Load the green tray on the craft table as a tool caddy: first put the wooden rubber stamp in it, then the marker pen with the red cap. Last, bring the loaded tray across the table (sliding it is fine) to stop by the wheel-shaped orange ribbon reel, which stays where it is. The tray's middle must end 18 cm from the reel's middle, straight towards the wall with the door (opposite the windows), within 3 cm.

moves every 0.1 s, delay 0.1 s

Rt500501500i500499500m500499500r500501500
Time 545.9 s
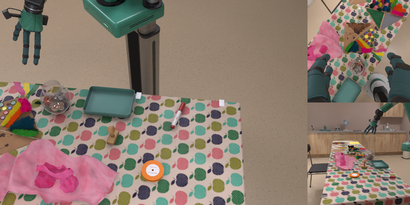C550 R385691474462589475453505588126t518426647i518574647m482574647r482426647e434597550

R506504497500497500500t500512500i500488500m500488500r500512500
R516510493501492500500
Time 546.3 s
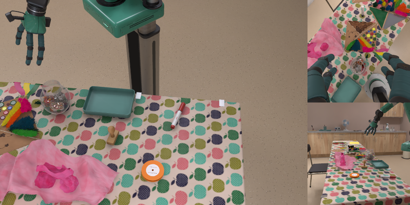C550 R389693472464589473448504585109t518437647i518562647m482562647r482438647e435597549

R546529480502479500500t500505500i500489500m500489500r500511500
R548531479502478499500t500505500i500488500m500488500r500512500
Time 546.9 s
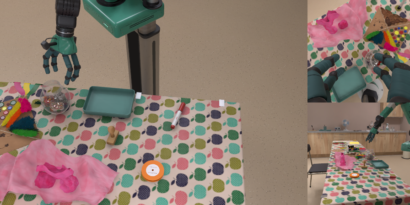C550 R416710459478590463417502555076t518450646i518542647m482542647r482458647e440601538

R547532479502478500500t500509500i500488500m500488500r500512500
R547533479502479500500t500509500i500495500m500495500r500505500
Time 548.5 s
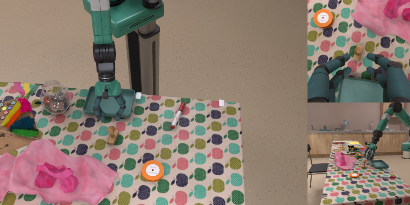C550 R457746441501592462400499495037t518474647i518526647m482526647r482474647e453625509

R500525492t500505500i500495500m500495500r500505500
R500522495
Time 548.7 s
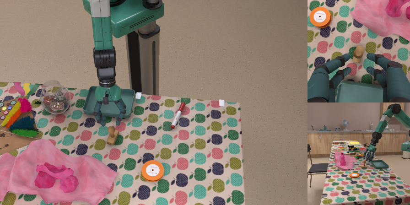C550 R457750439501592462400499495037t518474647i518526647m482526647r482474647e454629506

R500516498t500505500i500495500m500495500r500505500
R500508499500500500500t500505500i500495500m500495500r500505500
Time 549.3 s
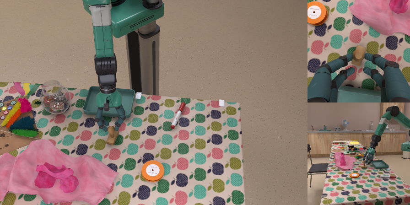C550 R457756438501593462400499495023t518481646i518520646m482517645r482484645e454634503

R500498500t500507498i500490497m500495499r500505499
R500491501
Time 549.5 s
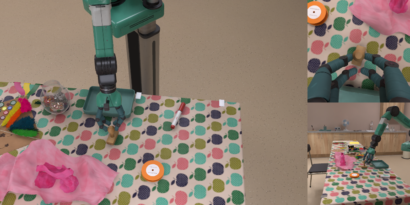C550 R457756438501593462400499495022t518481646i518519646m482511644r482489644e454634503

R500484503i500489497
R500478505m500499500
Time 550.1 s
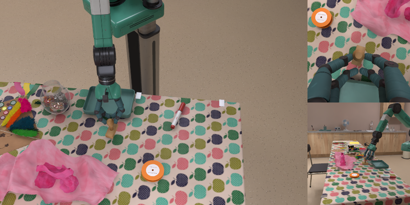C550 R457747440501592462400499495022t518481646i518519647m482509643r482491643e453627507

R500500499
Rm500499500r500501500
R502498507500502499500t500509497i500487495
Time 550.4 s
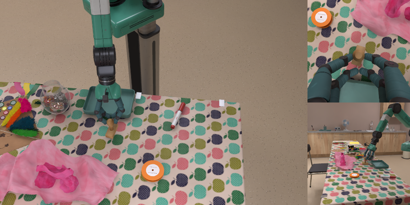C550 R457747440501593462400499495022t518481646i518519647m482508643r482492643e453627507

R505496520500505497500m500499499r500501499
R507495526499506496500
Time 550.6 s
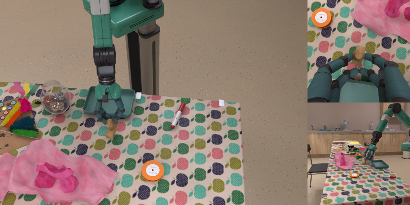C550 R457747440501593462400499496022t518481646i518519647m482508643r482492643e454627508

R506496522499505497500m500498500r500502500
R505498515500503498500
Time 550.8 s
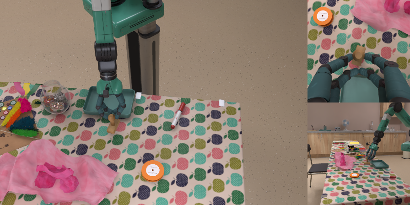C550 R458746446502592462400502500022t518481646i518519646m482507642r482493642e454624510

R504498512500502498500
R503498512500502499500
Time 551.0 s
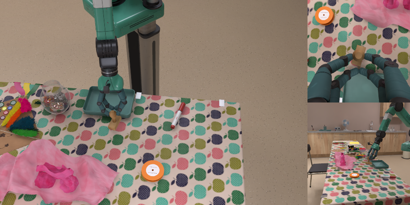C550 R459745449503592461400504503022t518481646i518519646m482507643r482493643e455622512

R502498512500503500500t500508497i500488496m500500499r500500499
R503498512500503500500t500507498i500490497m500502500r500498500
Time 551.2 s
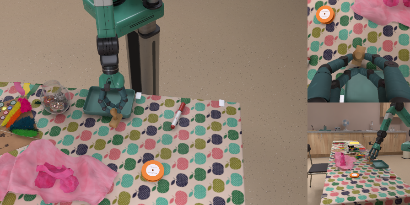C550 R460745451503592461400505504022t518481646i518519646m482507643r482493643e455621513

R504498512500503500500
R504498512500503500500t500508497i500489496m500501500r500499500
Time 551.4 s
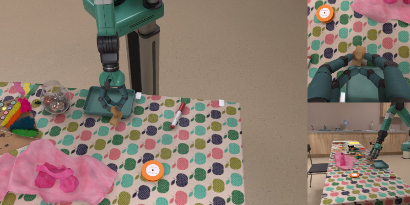C550 R460745453503592461400506506022t518481646i518519646m482507643r482493643e455620514

R504499513500503500500t500509496i500487495m500498499r500502499
R508500526500505501500
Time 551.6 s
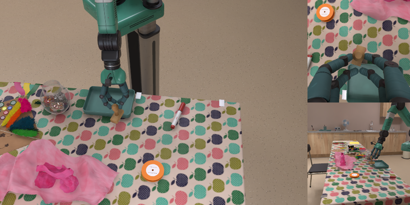C550 R461744455503592461400506507022t518481647i518519646m482509643r482491643e456619515

R512502541501507503500
R512511543502507505500t500509497
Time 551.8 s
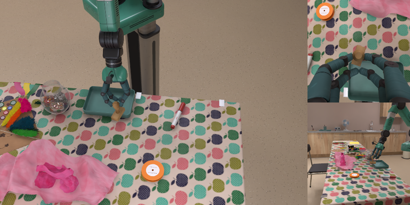C550 R462744460501592461401506511022t518481646i518519646m482508642r482493642e458618516

R509522533502505505500
R505528518502503504500
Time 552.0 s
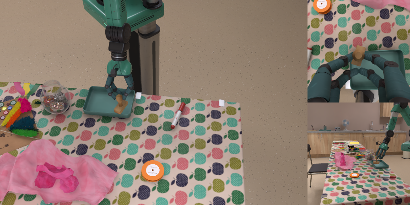C550 R465745469496592461401503516022t518481646i518519646m482507642r482493642e462616518

R502524508t500508498i500489497
R500514502t500503499i500495499
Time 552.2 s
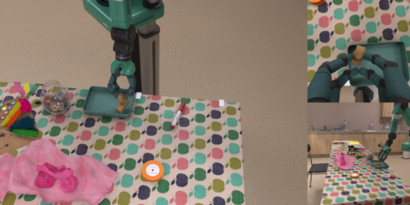C550 R466751473493593463402499518022t518481646i518519646m482507642r482493642e466620516

R500506500t500499500i500501500m500501500r500499500
Rt500497499i500503499m500503500r500497500
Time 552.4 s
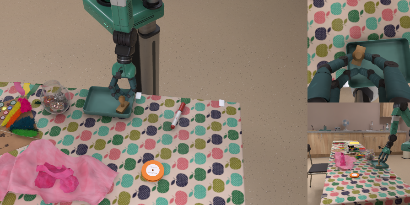C550 R466754474492593463402499518022t518481646i518519647m482507642r482493642e467623513

Rt500496500i500504500m500505501r500495501
Rt500493500i500507500m500512502r500488502
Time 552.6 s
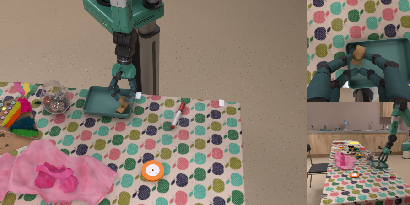C550 R466755474492593463402499518026t518479646i518521646m482508642r482492642e467623513

Rt500496500i500504500m500513503r500487503
Rt500498500m500511503r500489503
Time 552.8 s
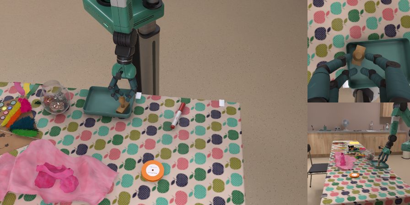C550 R466755474492593463402499518029t518477646i518522646m482511643r482489643e467623513

Rm500507502r500493502
Rm500504501r500496501
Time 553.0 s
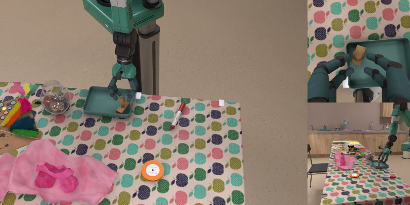C550 R466755474492593463402499518036t518474646i518526646m482521645r482479645e467623513

hold
Rm500502500r500498500
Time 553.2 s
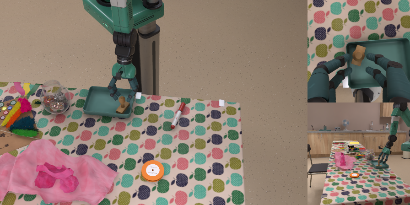C550 R466755474492593463402499518036t518474646i518526646m482524646r482476646e467623513

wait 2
R503490500500499500500
R508481498
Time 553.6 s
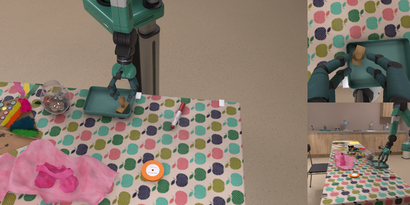C550 R466755474492593463402499518036t518474646i518526646m482526646r482474646e467623513

R521476495499500499500
R532479492499502498500t500502500i500499500m500498500r500502500
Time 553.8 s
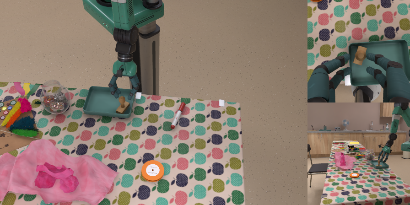C550 R468750473492593463402499518036t518474646i518526646m482526646r482474646e467620516

R544486490499503497500t500504500i500496500m500496500r500504500
R550493489499504497500t500504500m500496500r500504500
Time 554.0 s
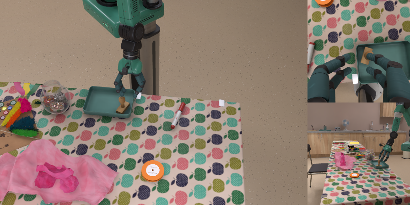C550 R473747472493592462402500519035t518474646i518525646m482526646r482474646e470617519

R553500488499505497500t500501500i500498500m500498500r500502500
R554504487499506497500t500504499i500493498m500493498r500507498
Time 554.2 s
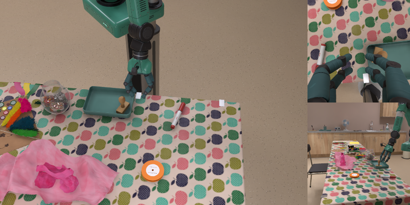C550 R483745470494592462402502521030t518477646i518523646m482523646r482477646e476618521

R554508487500507497500t500501500i500499500m500499500r500501500
R554511487500507496500t500504499i500495499m500495499r500505499
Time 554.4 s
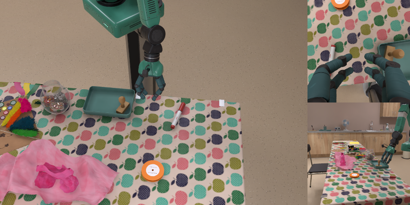C550 R493746467494592461403504525027t518478646i518521646m482521646r482479646e482620521

R550513488500507496500t500499501i500501501m500501501r500499501
R546515489499507497500t500499501i500502501m500502501r500498501
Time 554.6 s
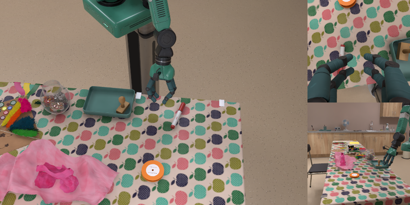C550 R507749464494592462405507530022t518480646i518518645m482519645r482481645e488624521

R537515491499506497500
R527515494500505498500
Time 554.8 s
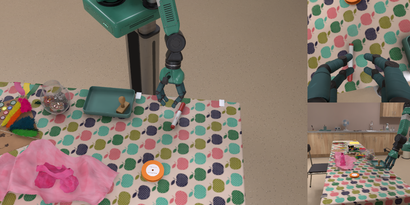C550 R513751462494592462406508534024t518479646i518519646m482520646r482481646e494629520

R515511496500504498500
hold
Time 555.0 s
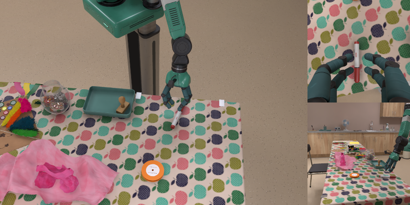C550 R520755461494592462408510538026t518479647i518521646m482521646r482479646e498633519

R501501499
hold
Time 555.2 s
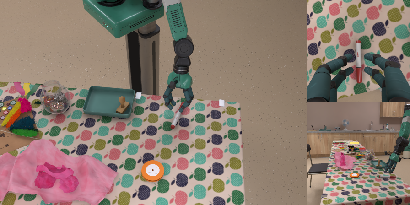C550 R521755461494592462409510539026t518479647i518521646m482521646r482479646e499635519

hold
R499506496
R499512492
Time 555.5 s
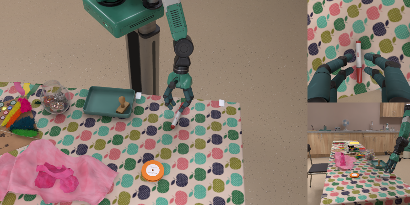C550 R521755461494592462409511539026t518479647i518521646m482521646r482479646e499635519

R498519490
R499520491
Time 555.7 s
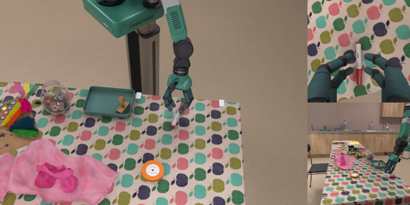C550 R521758459494592462409510539026t518479647i518521646m482521646r482479646e499637517

R499519495
R500514497
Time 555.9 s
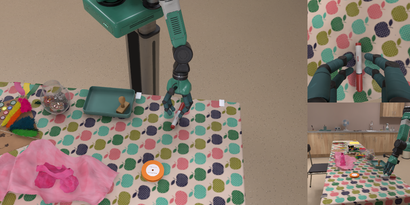C550 R520762457494592462409510539026t518479647i518521646m482521646r482479646e500641515

hold
hold
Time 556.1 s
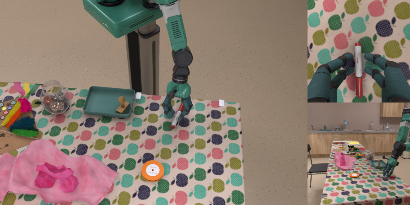C550 R520765457494592462409510539026t518479647i518521646m482521646r482479646e500643514

R500500500
Rt500505500i500496500m500495500r500505500
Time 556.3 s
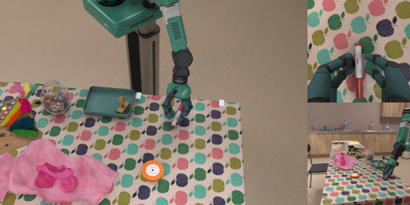C550 R520765457494592462409511539026t518479647i518521646m482521646r482479646e500643514

hold
Rt500505500i500495500m500495500r500505500
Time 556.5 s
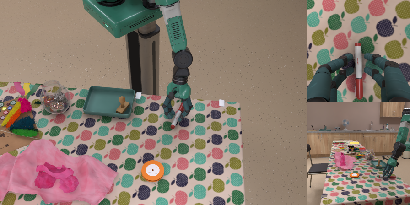C550 R520765456494592462409511539024t518480647i518520646m482520647r482480647e500644514

Rt500505500i500495500m500495500r500505500
Rt500505500i500495500m500495500r500505500
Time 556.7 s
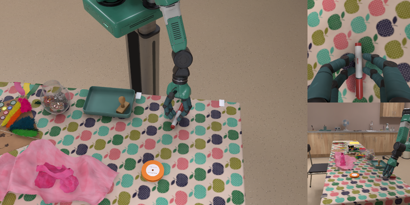C550 R520765456494592462409511539016t518484647i518516646m482516647r482484647e500644514

Rt500505500i500495500m500495500r500505500
Rt500505500i500495500m500500499r500500499
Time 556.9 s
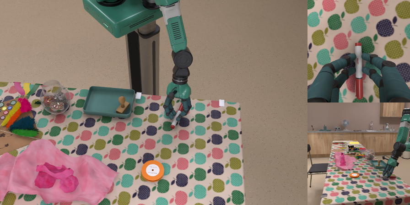C550 R520765457494592462409511539010t518488647i518513646m482515647r482485647e500644514

Rt500505500i500495500m500500499r500500499
Rt500505500i500495500
